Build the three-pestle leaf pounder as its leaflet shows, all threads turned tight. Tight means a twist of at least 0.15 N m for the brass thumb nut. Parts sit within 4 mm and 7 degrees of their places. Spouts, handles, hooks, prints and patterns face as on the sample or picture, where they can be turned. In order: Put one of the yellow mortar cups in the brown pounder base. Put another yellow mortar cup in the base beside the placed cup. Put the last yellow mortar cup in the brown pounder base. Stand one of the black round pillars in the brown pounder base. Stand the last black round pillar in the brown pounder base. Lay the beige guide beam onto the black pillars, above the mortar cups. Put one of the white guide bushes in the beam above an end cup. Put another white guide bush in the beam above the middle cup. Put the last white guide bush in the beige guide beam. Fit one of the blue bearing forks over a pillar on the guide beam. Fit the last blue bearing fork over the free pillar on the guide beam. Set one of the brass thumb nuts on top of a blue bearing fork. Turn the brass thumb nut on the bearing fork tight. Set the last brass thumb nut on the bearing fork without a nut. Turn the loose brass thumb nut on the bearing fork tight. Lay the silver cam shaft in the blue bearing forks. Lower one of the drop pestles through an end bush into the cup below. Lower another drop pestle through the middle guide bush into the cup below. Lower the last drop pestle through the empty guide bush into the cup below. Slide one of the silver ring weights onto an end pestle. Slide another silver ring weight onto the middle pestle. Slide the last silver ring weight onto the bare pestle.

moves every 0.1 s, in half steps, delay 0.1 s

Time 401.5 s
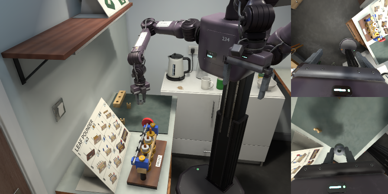C531 R485689547500600500585500553035e501590613 L571589408500600500438501578110e641522437

R524470400
R524468398500500498500e453498403
R524470398e456478393
R522470398e464462390
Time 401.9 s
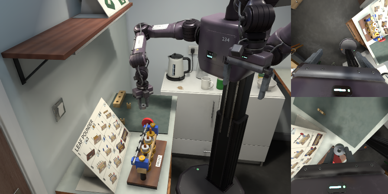C531 R490682525500600500585500553035e490592595 L571589408500600500438500578110e641522437

R522470398e473454387
R522470400e485452387
R523472406e497452391
R520474412e503460402
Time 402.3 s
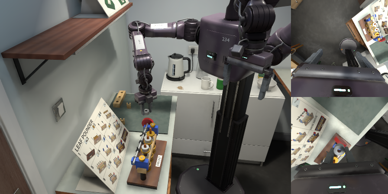C531 R494676502501600501585499553035e485582570 L571589407500600500438500578110e642522437

R516480426e512464415
R514484441e513476431
R510490459e510490453
R508496473
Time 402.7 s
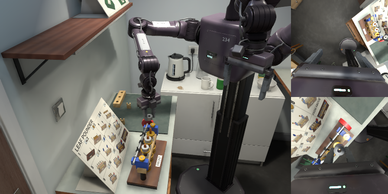C531 R497672485500600501585499553035e486574552 L571590407500600500438500578110e642522437

R504502484
R503504490
hold
R502500502
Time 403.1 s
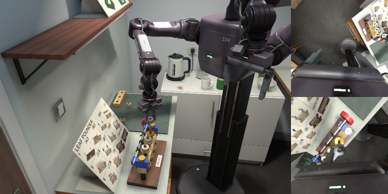C531 R498672480500600500585499553035e487574547 L571589407500600500438500578110e642522437

hold
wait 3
R499500504
R499500506
hold
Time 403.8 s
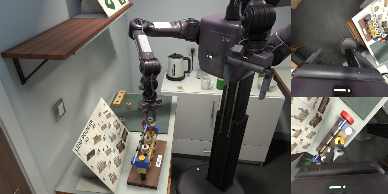C531 R498672480500600500585499553035e487575547 L571589407500600500438500578110e642522437

hold
hold
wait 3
R502508502
R501518504
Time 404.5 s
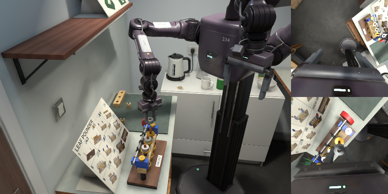C531 R498673480500600500585500553035e487575548 L571589407500600500438500578110e642522437

R501530504500500502500
R500536502
R500530502498500502500
R502520502
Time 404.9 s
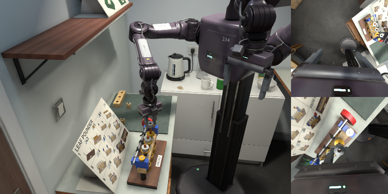C531 R498680480500600500585500553035e487578546 L571589407500600500438500578110e642522437

R501514504
R501514504
R502520502
R502528502
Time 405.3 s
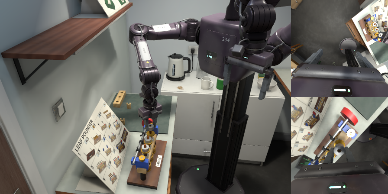C531 R498684480499600499585501553035e487581546 L571589407500600500438500578110e642522437

R502528502
R500524502
R500516502
R501510504
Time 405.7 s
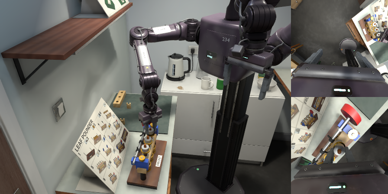C531 R498690480499600500585501553035e488584545 L571589407500600500438500578110e642522437

hold
hold
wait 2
R502500502500500500512
hold
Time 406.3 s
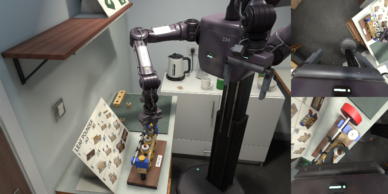C531 R498691480499600499585501553035e488585545 L571589407500600500438500578110e642522437

hold
hold
hold
hold
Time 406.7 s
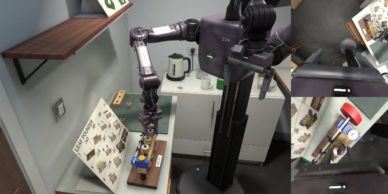C531 R498691480499600499585501553047e488585545 L571589407500600500438500578110e642522437

hold
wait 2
R500488502500500500533e501488494
R500476502
R503456505
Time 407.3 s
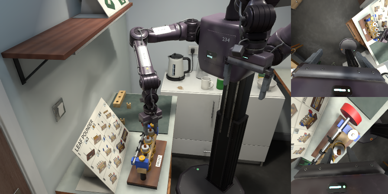C531 R498690480499600499585501553047e488584544 L571589407500600500438500578110e642522437

R507442511
R522438533
R539446558
R547462569
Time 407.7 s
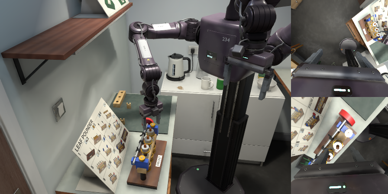C531 R500679483499600499585501553078e487578549 L571589407500600500438500578110e642522437

R545478567e497486540
R539490558
R532496545
R524498532
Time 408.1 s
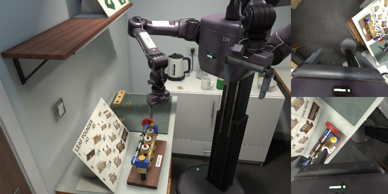C531 R510673497499600499585501553080e485575560 L571589408500600500438500578110e642522437

R517500523
R512500516
R509500511
R505500507
